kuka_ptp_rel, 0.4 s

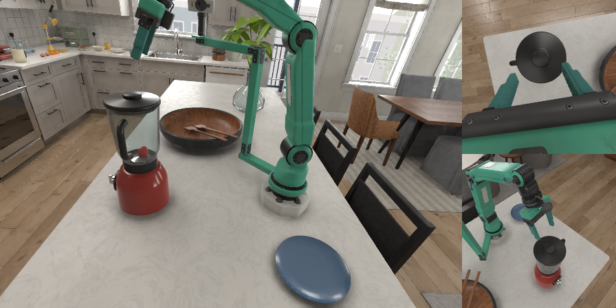R joints 40 7 64 86 0, 356 -303 489, 30 -25 -92, -65 -76 0, 76. Camera 664 297 585, -65 -57 -50, -69 72 9

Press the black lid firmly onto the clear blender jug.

PTP_REL {A1 -0.03, A2 -0.16, A3 0.14, A4 -0.19, A5 0.03}
